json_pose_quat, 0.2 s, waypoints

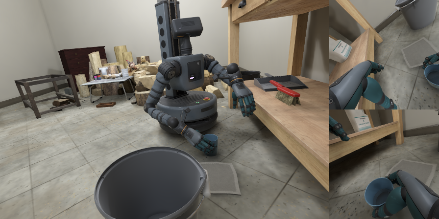R 365 -186 72, 30 72 -63, 92 -38 0, 88, tips 15 -4 124, 21 97 127, 4 102 126, -13 102 122, -28 101 104. L 463 -61 237, 2 2 -100, -84 55 0, 96, tips 15 12 123, 21 -106 124, 4 -106 125, -13 -107 122, -28 -104 102. Camera 918 -832 569, -78 54 -32, 60 79 -12
{"right": {"position": [0.365, -0.186, 0.072], "rotation": [0.241, -0.749, -0.502, -0.359], "gripper": 0.088, "thumb": [0.015, -0.004, 0.124], "index": [0.021, 0.097, 0.127], "middle": [0.004, 0.102, 0.126], "ring": [-0.013, 0.102, 0.122], "little": [-0.028, 0.101, 0.104]}, "left": {"position": [0.463, -0.061, 0.237], "rotation": [0.013, -0.475, 0.880, 0.006], "gripper": 0.096, "thumb": [0.015, 0.012, 0.123], "index": [0.021, -0.106, 0.124], "middle": [0.004, -0.106, 0.125], "ring": [-0.013, -0.107, 0.122], "little": [-0.028, -0.104, 0.102]}}

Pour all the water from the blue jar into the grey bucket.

{"right": {"position": [0.365, -0.185, 0.070], "thumb": [0.015, -0.005, 0.124], "index": [0.021, 0.104, 0.125], "middle": [0.004, 0.099, 0.126], "ring": [-0.013, 0.099, 0.122], "little": [-0.028, 0.098, 0.106]}}
